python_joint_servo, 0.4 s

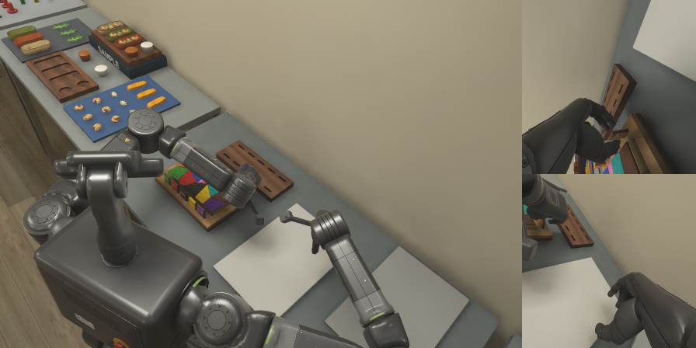R joints 120 84 -104 133 76 -68 43, 392 -298 112, 0 1 -100, 98 18 0, 34, tips 15 13 124, 15 81 126, 6 43 74, -10 40 66, -22 39 60. L joints 101 4 -101 100 48 -104 65, 487 0 65, 20 60 -78, -96 29 -3, 23, tips 15 -28 125, 24 -66 126, 6 -66 125, -10 -40 63, -21 -39 58. Torso joints 253. Base. Camera -225 -393 986, 63 28 -73, 47 -88 6
right.servo_j([2.102, 1.464, -1.817, 2.327, 1.328, -1.192, 0.749])
right.gripper.move(0.034)
right.move_thumb(0.015, 0.013, 0.124)
right.move_index(0.015, 0.081, 0.126)
right.move_middle(0.006, 0.043, 0.074)
right.move_ring(-0.010, 0.040, 0.066)
right.move_little(-0.022, 0.039, 0.060)
left.servo_j([1.766, 0.062, -1.771, 1.750, 0.843, -1.812, 1.136])
left.gripper.move(0.023)
left.move_thumb(0.015, -0.028, 0.125)
left.move_index(0.024, -0.066, 0.126)
left.move_middle(0.006, -0.066, 0.125)
left.move_ring(-0.010, -0.040, 0.063)
left.move_little(-0.021, -0.039, 0.058)
torso.move(0.253)
base.move(0.000, 0.000, 0.000)

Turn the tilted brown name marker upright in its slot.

right.servo_j([2.106, 1.463, -1.814, 2.328, 1.332, -1.197, 0.750])
right.move_little(-0.021, 0.039, 0.060)
left.servo_j([1.909, 0.162, -1.688, 1.832, 0.988, -1.821, 1.101])
left.gripper.move(0.024)
left.move_thumb(0.015, -0.027, 0.125)
left.move_index(0.024, -0.067, 0.126)
left.move_ring(-0.010, -0.040, 0.066)
left.move_little(-0.021, -0.039, 0.059)
torso.move(0.251)
